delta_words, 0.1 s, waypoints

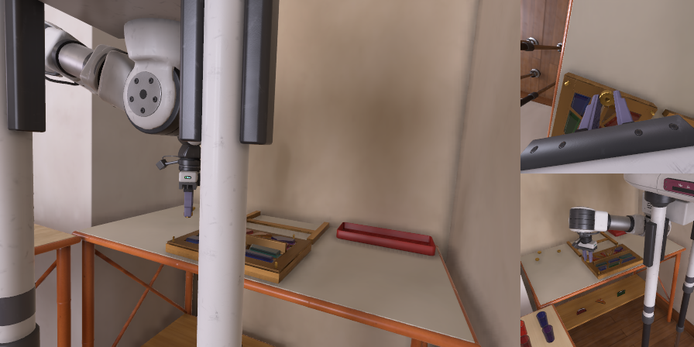R -199 205 840, 0 100 1, -15 -1 99, 24. Base. Camera 297, 1 10 100, 100 -6 0

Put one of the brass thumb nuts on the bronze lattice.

R left 11 down 1 near 55 ccw 1 close 24 B500500500
